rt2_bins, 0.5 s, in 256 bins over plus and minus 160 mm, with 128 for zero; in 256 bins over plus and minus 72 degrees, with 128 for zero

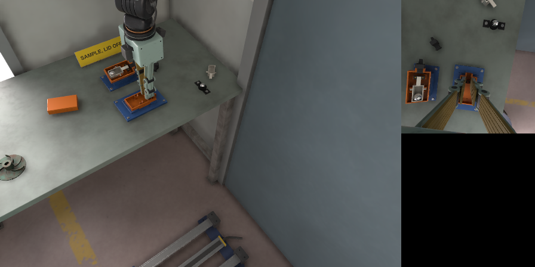R 732 419 49, 0 0 -100, 0 -100 0, 15. Camera 403 -267 835, 38 44 -81, 80 -59 6

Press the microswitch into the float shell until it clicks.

0 128 128 124 128 128 128 233
